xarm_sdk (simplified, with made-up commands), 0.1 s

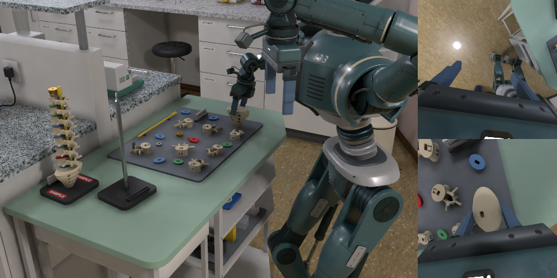R 214 -516 878, 18 -17 -97, -71 -71 -1, 56. L 323 334 1261, 0 0 -100, 0 -100 0, 110. Base. Camera 623 1258 1639, -14 -89 -44, -98 17 -2
right.set_servo_cartesian([213.7, -515.6, 877.8, -179.6, -14.1, -45.2])
right.set_gripper_position(436)
left.set_servo_cartesian([322.6, 334.4, 1261.3, 180.0, 0.0, 0.0])
left.set_gripper_position(850)
base.move(0.0, 0.0, 0.0)

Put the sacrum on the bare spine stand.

right.set_servo_cartesian([214.2, -515.2, 882.8, -179.5, -14.1, -45.2])
right.set_gripper_position(417)
base.move(-0.1, 0.1, 0.0)
